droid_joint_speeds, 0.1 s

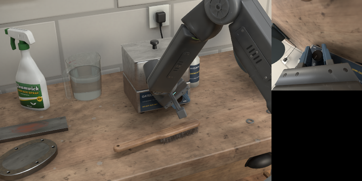R joints -6 37 110 -60 48 68, 471 -96 44, 12 -64 -76, 30 76 -58, 31. Camera -257 616 598, 71 -53 -45, -62 -78 -5

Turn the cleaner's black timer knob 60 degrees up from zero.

[0.17, -0.22, 0.16, 0.27, -0.62, -0.12, 0.73]
